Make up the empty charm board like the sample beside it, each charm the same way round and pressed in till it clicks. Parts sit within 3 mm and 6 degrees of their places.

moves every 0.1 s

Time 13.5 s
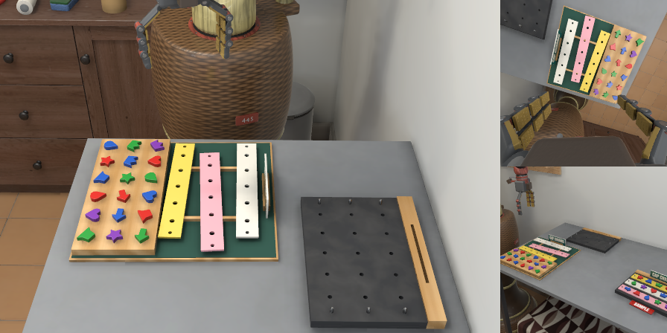C540 R472650510500600500406500465132e483530600

R500499501
B503505500
B509516500
R502498501 B516527500
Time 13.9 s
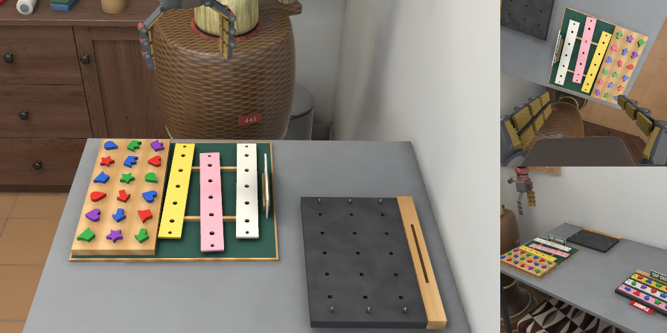C540 R475650509501600500406501465132e486530599

B518532500
B516528500
B508515500
hold
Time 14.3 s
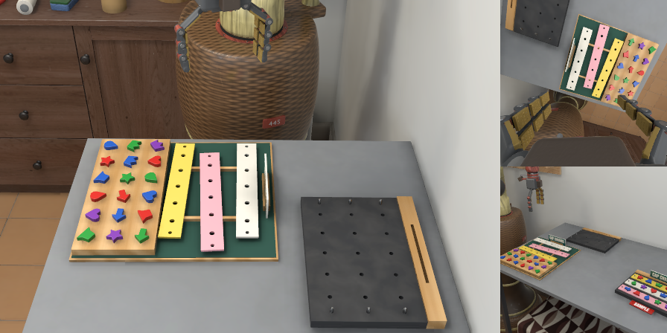C540 R489650507499600500406499465132e498530597

hold
hold
hold
hold
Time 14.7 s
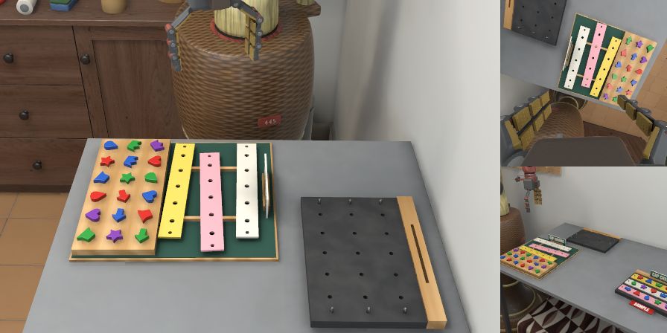C540 R486650507500600500406500465132e498530597

hold
hold
hold
hold
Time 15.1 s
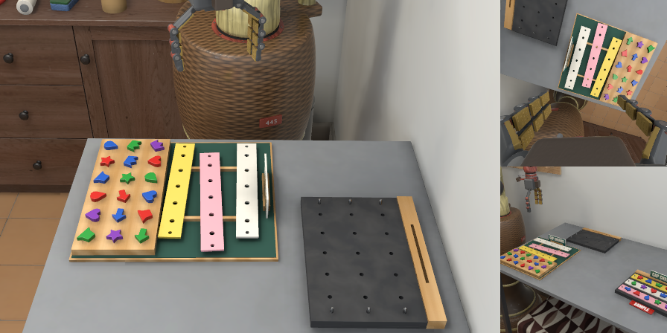C540 R486650507500600500406500465132e498530597

hold
R499499487496501499500
R498499471493503499500
R496500457491504499500
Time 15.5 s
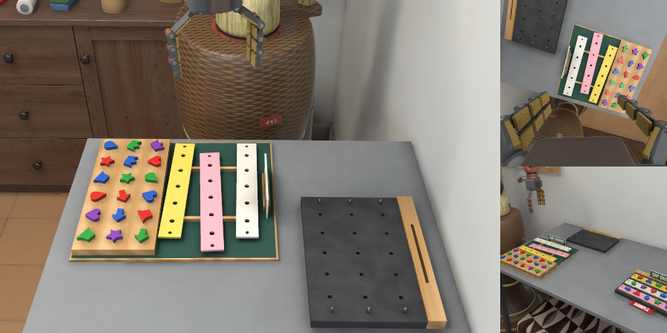C540 R486650499501600493406499467132e497531595

R495500448490504498500
R495500443490503498500
R495499443490503498500
R496499444490503499500
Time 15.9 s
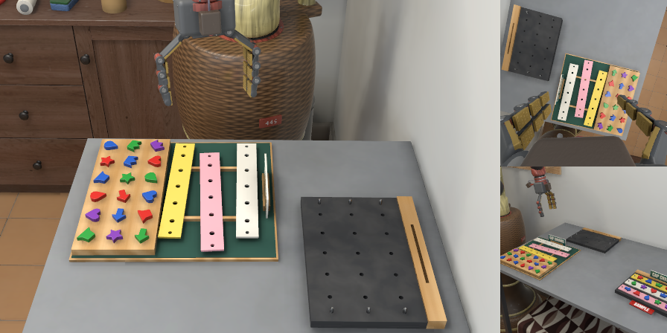C540 R484651475503598481404498472132e495534582

R496499444489504499500
R496499443489504498500
R496499443489503498500
R495499443489503499500
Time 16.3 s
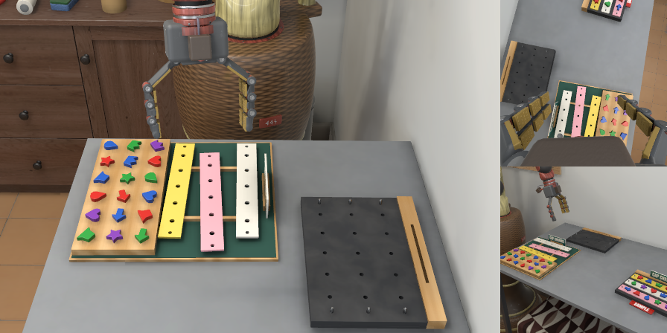C540 R482651451504595468403497478132e493539568

R496499444489504499500
R496499444489504498500
R496499444489503498500
R496499444489503499500
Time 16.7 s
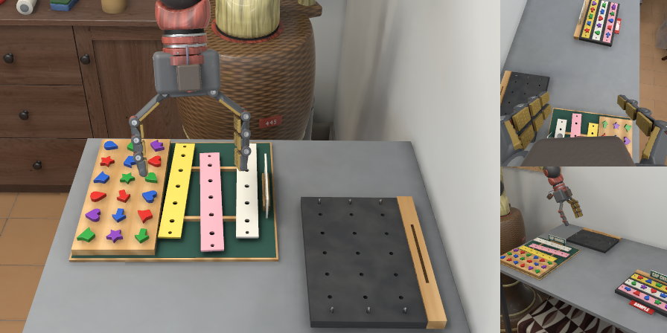C540 R480652427504589455401497483132e491546555

R496499443489503499500
R497498443489504499500
R496498444489504498500
R497498444489503498500
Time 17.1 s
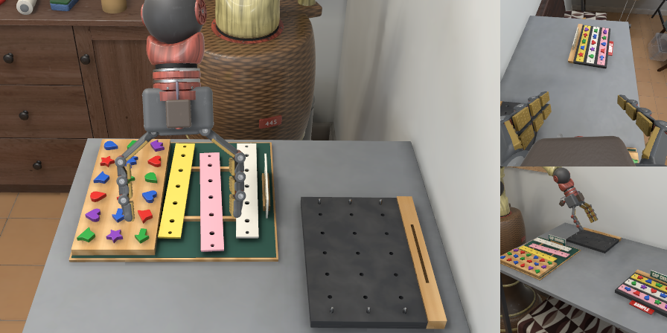C540 R478652403504583444401497489132e489556541

R496499444489503499500
R497498444489504499500
R497498444489504498500
R496498444489503498500
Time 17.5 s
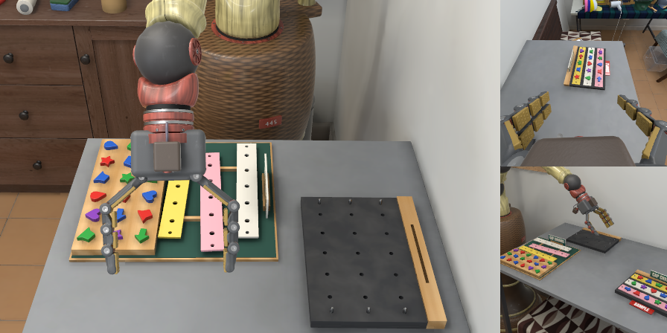C540 R477652379503574433400499495132e488570527

R496498445489503499500
R496498450489503499500
R498498457490503499500
R498498469
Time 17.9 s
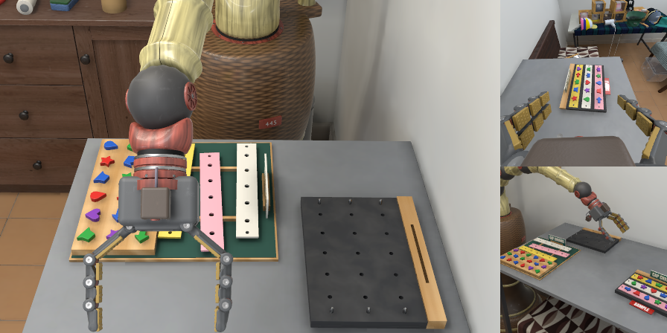C540 R475652360501567425400500498132e487587515

R499497479497501500500
R499496490
hold
hold
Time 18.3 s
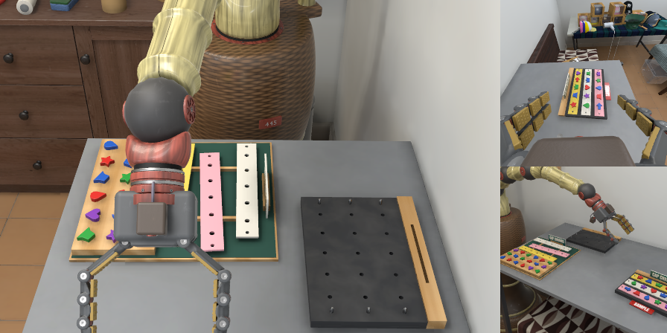C540 R474652354501565424400500499132e487595511

R501497503499500500500
R502499504500500500460
R503503515503500500460
R506507528507500500460
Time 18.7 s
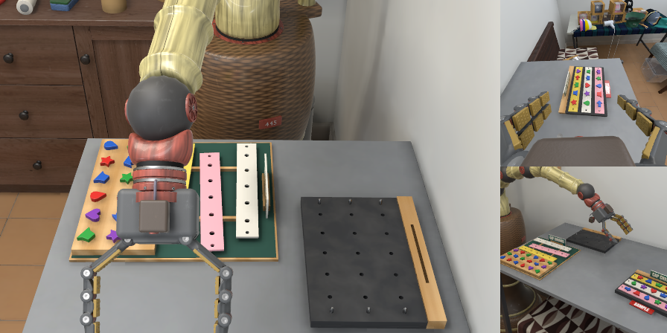C540 R475654357500567426400500499132e487593512

R509509543509500500500
R511511552510500500460
R511513556510500500460
R511515555510500500460
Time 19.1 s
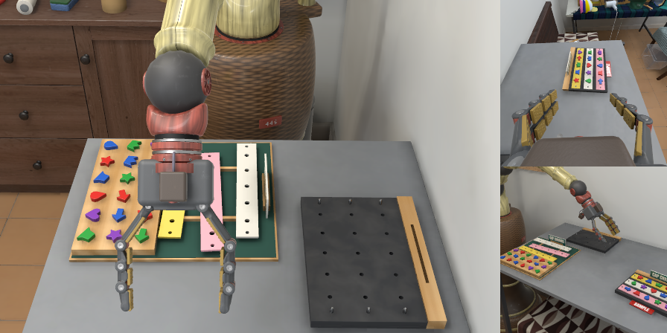C540 R478658375500574433400500500109e489577522

R511516554511500500460
R511516554511500500460
R512515555511500500460
R511515556510500500460
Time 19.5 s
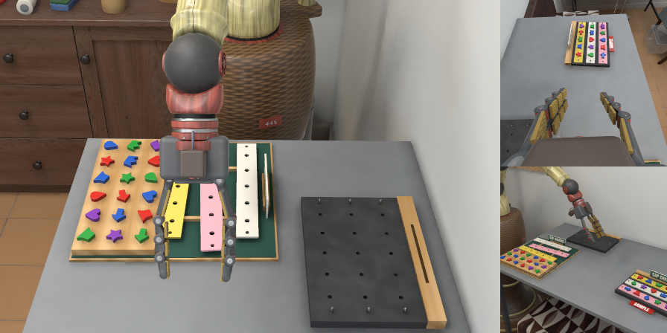C540 R483666397500583444400500500072e491565532

R511514556510500500460
R511514555511500500460
R511515555511500500466
R511515555511500499500
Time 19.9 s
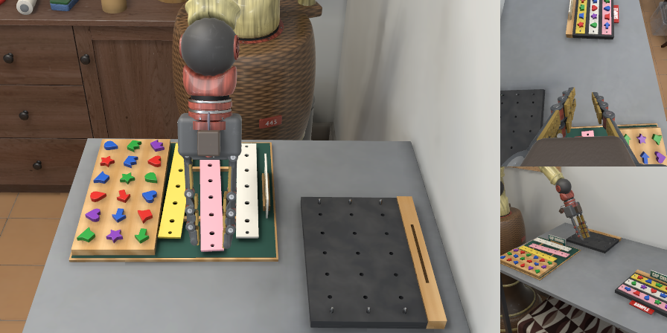C540 R487673423500590457400500500031e494557541

R511515555510500500500
R511514554510500500500
R512515555511500500500
R511515555511500500500
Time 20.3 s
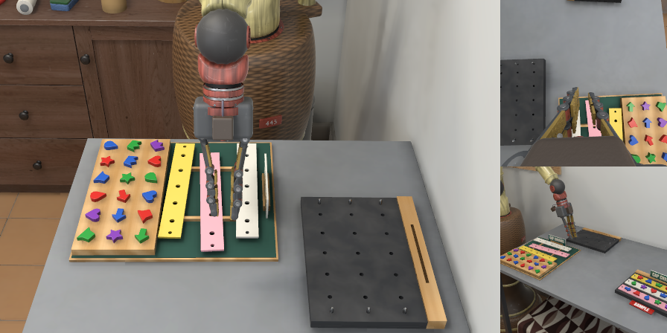C540 R491679442500595468400500500020e496552549

R511515555510500500500
R511514555510500500500
R511514555510500500500
R511515555511500500500
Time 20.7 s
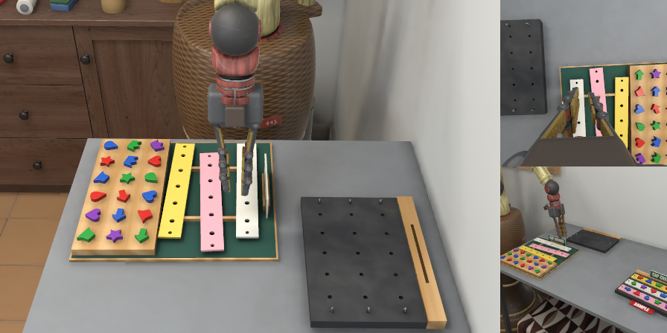C540 R496687468500598482400500499020e498548556

R511515555510500500500
R510515552510500500500
R509518545510500499500
R507521533509500499500
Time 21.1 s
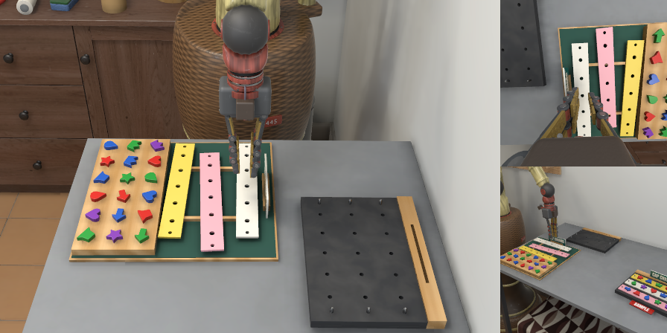C540 R500694488500600496400500499020e499547560

R503522518506500500500
R501519507
R500510501
hold
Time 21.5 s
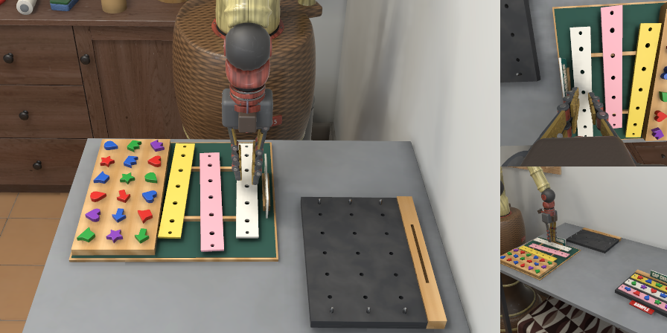C540 R500701490500600499400500499020e500550555

hold
hold
hold
hold
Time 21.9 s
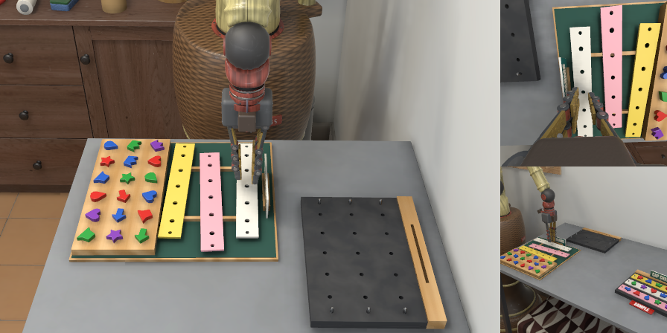C540 R500701490500600499400500499020e500550555

R500498501
hold
hold
R500498501
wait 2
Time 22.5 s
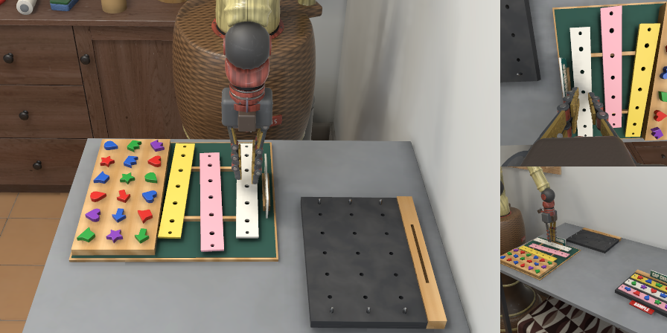C540 R500701490500600499400500499020e500550555

R501506501
R501512500
R501513500
R500509500
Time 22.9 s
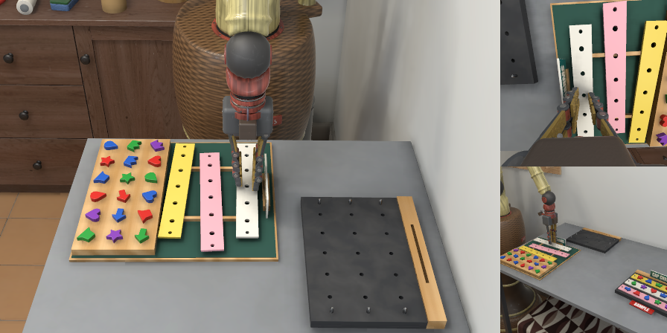C540 R501705490500600499400500499020e500552552

R498505502
R496500502
R494499501
R495499501
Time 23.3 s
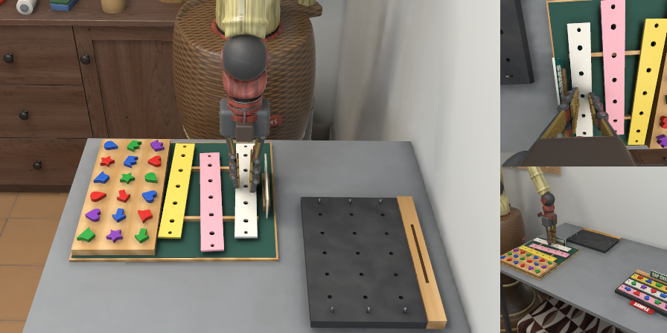C540 R499707490500600499400500499020e499553552

R497499501
R499499501
hold
R500499501500500500500
R500498501500500500526
R500495501
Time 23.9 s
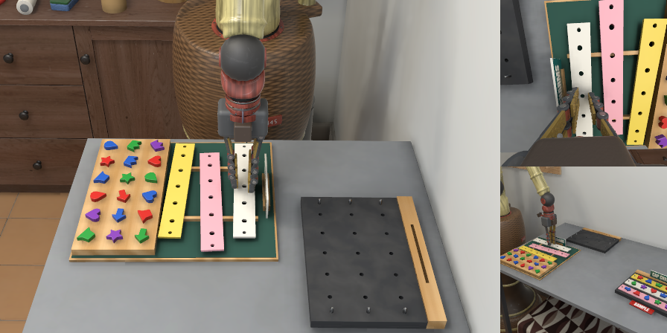C540 R498707490500600500400500499020e499553552

R500491501
R500492501
hold
hold
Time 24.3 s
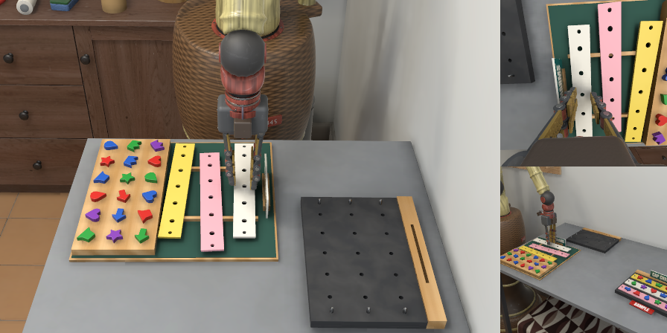C540 R498704490500600499400500499033e499552553

hold
hold
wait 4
R500498502
hold
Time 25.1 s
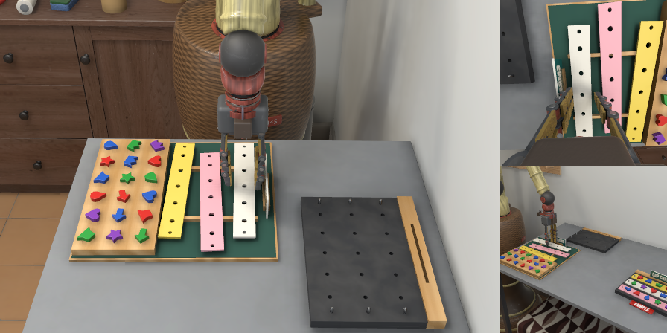C540 R498705490500600500400500499046e499552553

hold
hold
R501504501
R503509500
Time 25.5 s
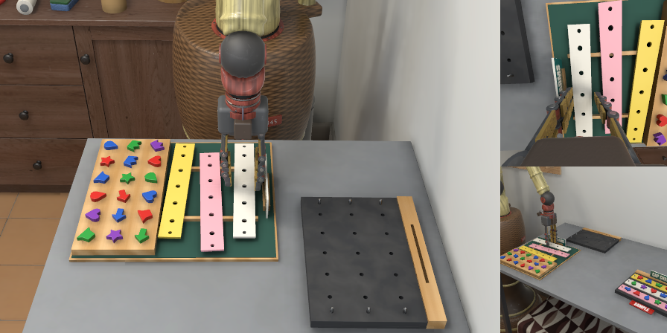C540 R499706490500600500400500499046e499552553

R502508501
R501502500500500500500
hold
R500497501
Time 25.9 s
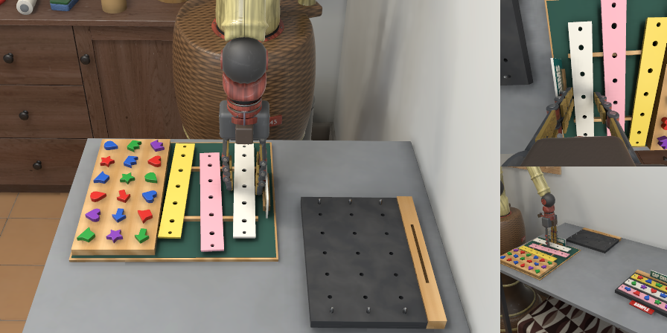C540 R499708490500600500400500499046e499554551

hold
hold
R500499501500500500492
hold
hold
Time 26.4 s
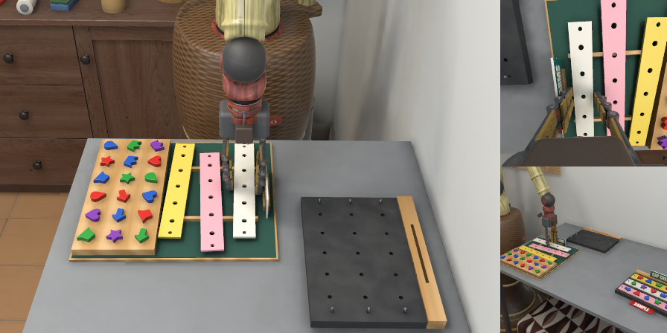C540 R499707490500600500400500499046e499554551

R500498501
hold
hold
hold
